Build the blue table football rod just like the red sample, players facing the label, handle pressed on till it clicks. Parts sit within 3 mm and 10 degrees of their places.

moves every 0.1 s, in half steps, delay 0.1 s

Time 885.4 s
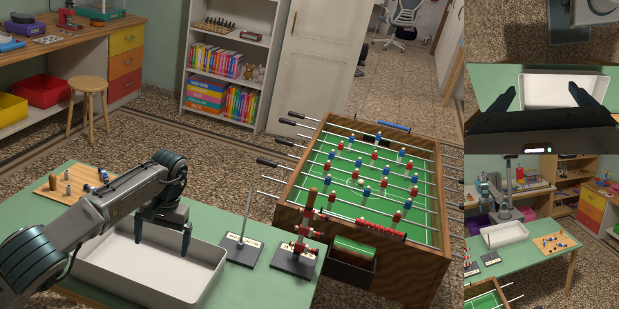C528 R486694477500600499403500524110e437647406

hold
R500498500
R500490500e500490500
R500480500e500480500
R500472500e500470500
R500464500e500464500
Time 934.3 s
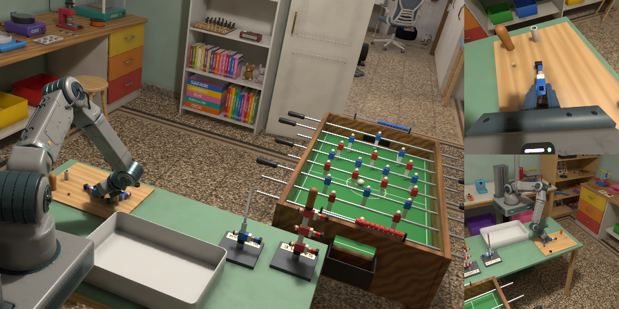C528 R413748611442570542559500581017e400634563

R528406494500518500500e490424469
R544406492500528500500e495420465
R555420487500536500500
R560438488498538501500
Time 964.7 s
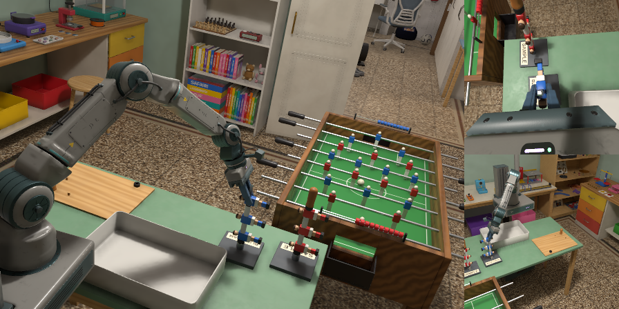C528 R547705557546587485468501405017e452609533

hold
R500500500
hold
R500500500500500500519
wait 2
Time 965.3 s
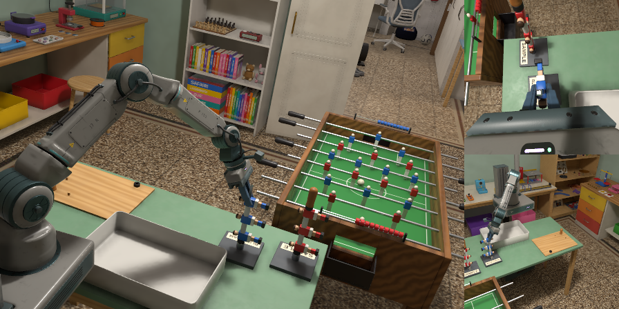C528 R547706557546587485468501405036e452609533

hold
R498496501
R490482502498500501500
R479466506
R457452521
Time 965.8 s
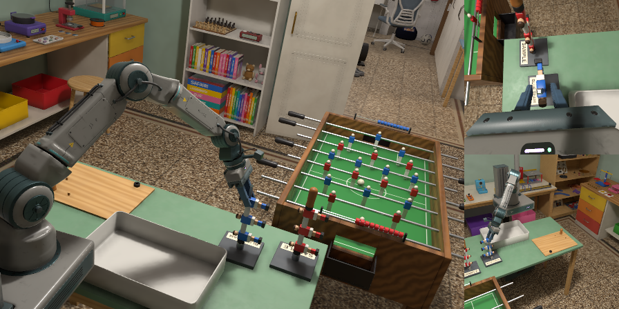C528 R546703558546587484468500405036e450606533

R436452535499496498500
R422482554498494494500
R417518562498492494503e432500539
R417538568498490494500
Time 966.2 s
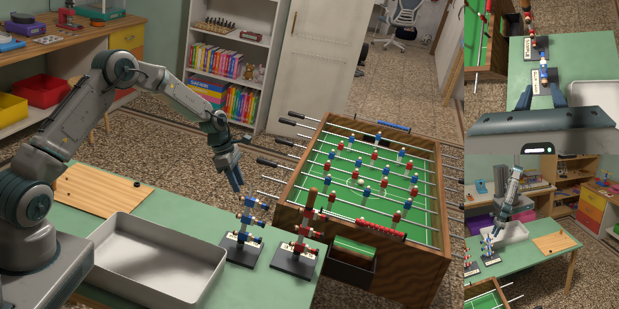C528 R533697566549586485471500404036e438602537

R417540568498490494500
R414538567497490493500
R414540567497490493500
R415540569497488493500
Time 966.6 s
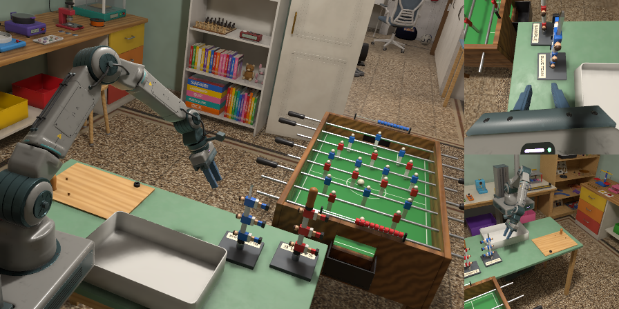C528 R515705580554583487478500402039e424606546

R417540568500490494500
R417540568500490494500
R415540569500490494500
R414540567500490494500e429544532
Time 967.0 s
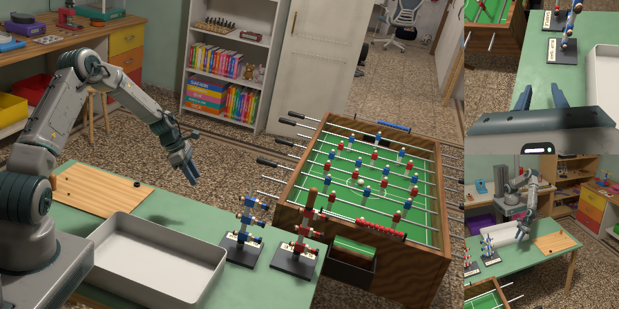C528 R498714594559580491485500401039e411613553

R414538567500490494503
R415538569499490492500
R415540569499488492500
R415540569500488494500
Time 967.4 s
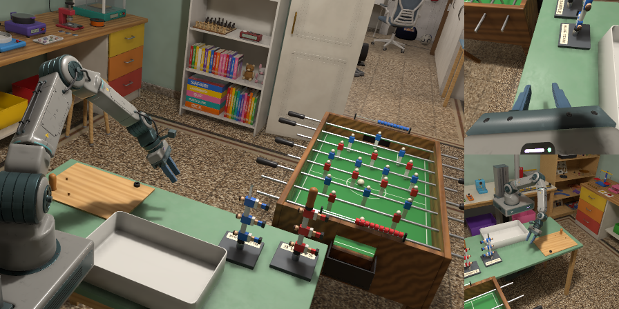C528 R481722609563577495492500400042e397624558

R414540567500490494500
R416538567500490494500
R417540568500490494500
R419538568502490493500
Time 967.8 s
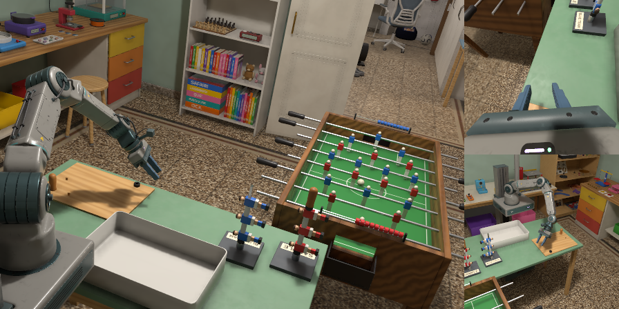C528 R463730623567574500500499400042e388635562

R423536562502490493500
R443526546500492496500
R464516529
R486508514499498498500
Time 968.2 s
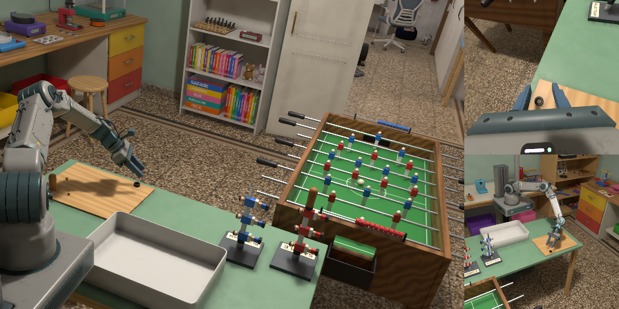C528 R449736634570571504506499400042e383646563

hold
R500500500
hold
hold
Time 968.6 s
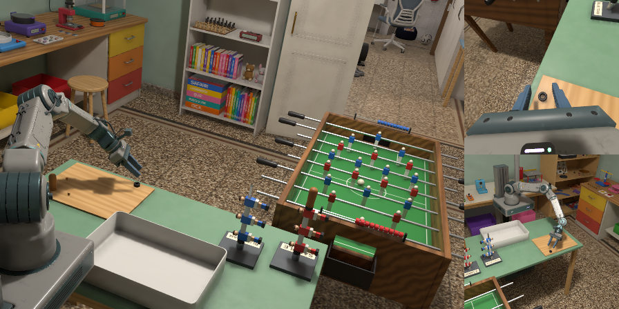C528 R448737635571571504506499400042e383647563

hold
R500516500503500501500
R500534500e493528503
R500552500e495542504
R498560501500498500500
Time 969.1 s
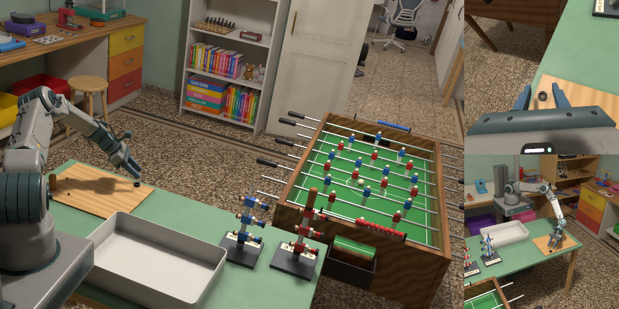C528 R448741635570571505506500400042e382652564

R500550500
R500534500
R500514500
hold
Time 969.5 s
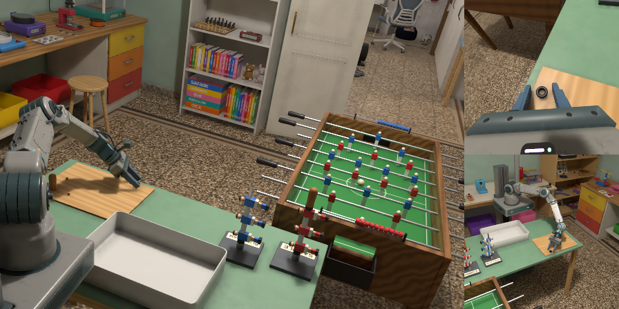C528 R448751635570571505507500400042e383658565

hold
R500500500
R500500500500500500460
R500500500500500500460
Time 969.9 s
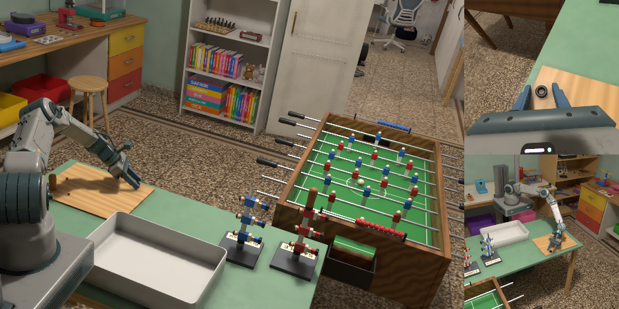C528 R448751635570571505507500400034e383658565

R500500500500500500466
hold
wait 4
R502480499
R507456495
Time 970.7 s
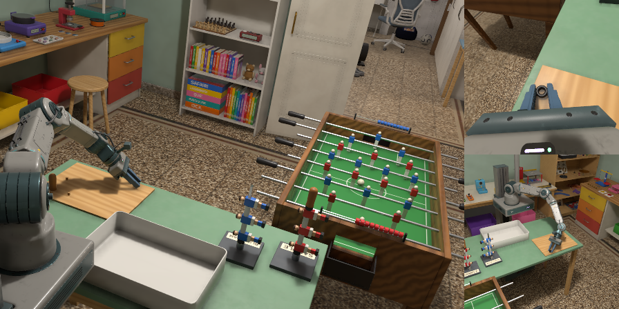C528 R448751635570571505507500400022e383657565

R521430483
R538420466
R558424450
R571438439
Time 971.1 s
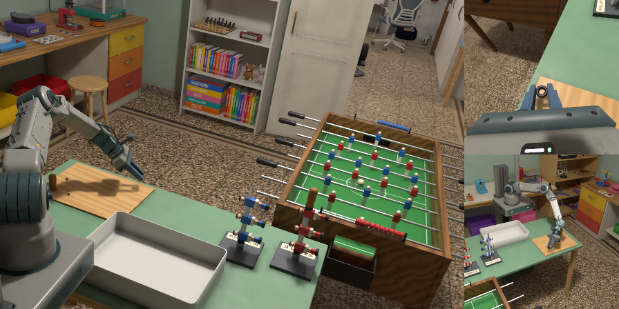C528 R453736631570571506507500400022e383641562

R577446434
R577446434
R577446434
R579448433
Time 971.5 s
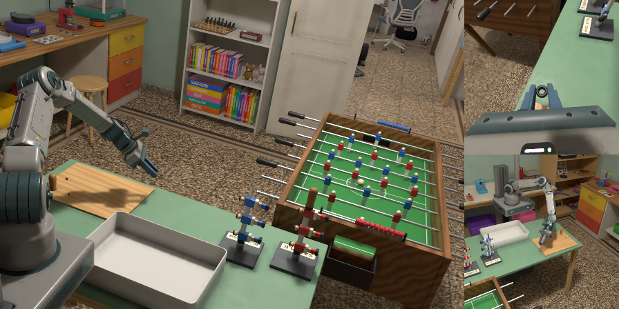C528 R469725617570571505507500400022e387627558

R579448433e524448480
R579446433e526452479
R577446434e532450477
R579446433499500498500e540450476
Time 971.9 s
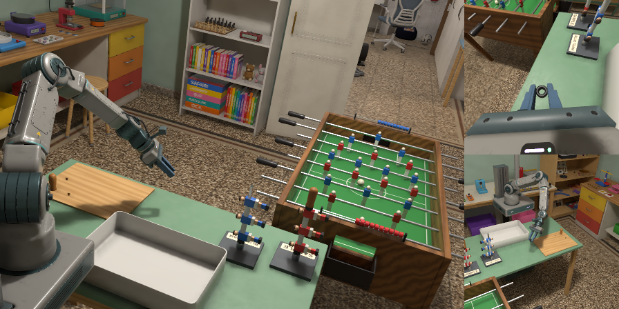C528 R485714603570571505507500400022e394616554

R579446433
R577446434
R577448434
R579446433
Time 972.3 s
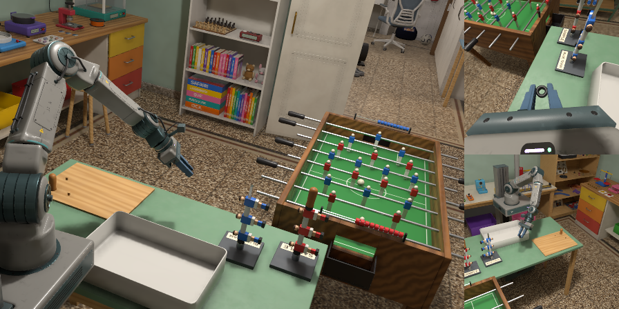C528 R501703589570571505507500400022e403606548

R579446433
R579446433
R577446434
R577446434
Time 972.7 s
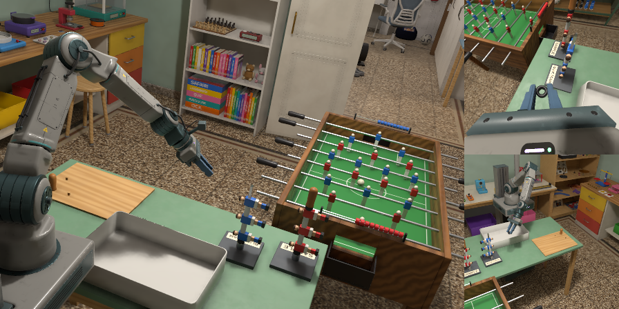C528 R518692576570571505507500400022e415596539

R576448436
R571452440502502499500
R553464454
R532476473
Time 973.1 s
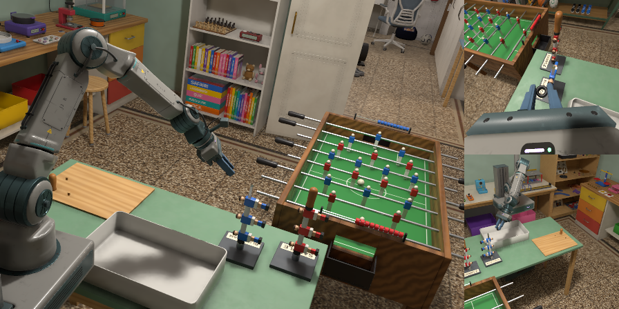C528 R533682563570571505506500400022e426590528

R515488488499500498500
hold
hold
R500500500
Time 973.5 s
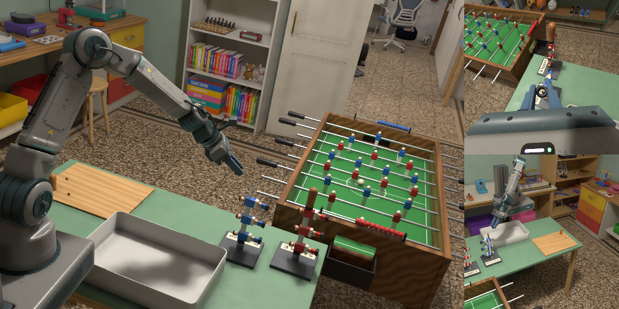C528 R535680560571570505507500400022e427589527

hold
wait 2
R516500496
R534502493499500503500
R551504489
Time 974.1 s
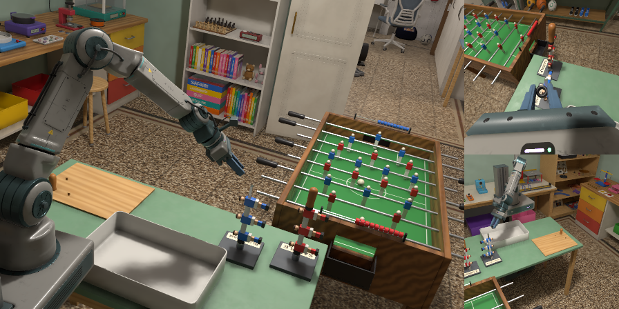C528 R538680560571571505506500400022e430590526

R556506489499498503500
R542512492501498502500
R524520495
R510522498
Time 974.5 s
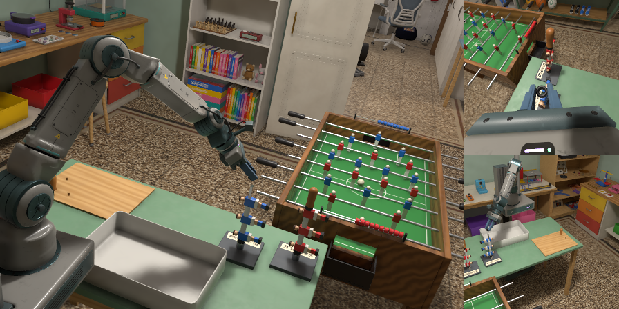C528 R547683558569572505507500400022e439592525

R503520501
R500518500
R500518500
R500520500
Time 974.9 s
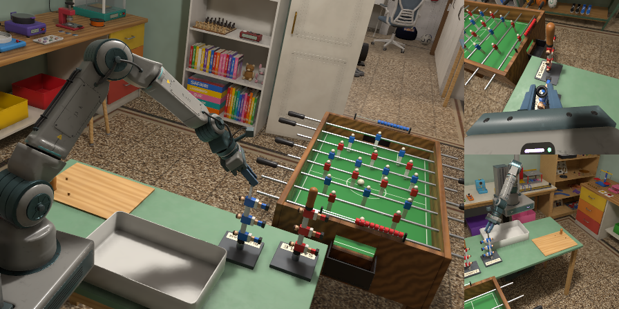C528 R548687558569572505507500400022e440594527

R500526500
R500542500
R500554500
R500548500
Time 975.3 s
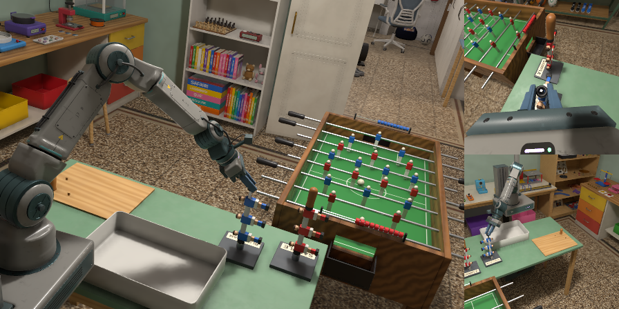C528 R548695558569572505507500400022e441599532

R500530500
R500514500
R499506498
hold
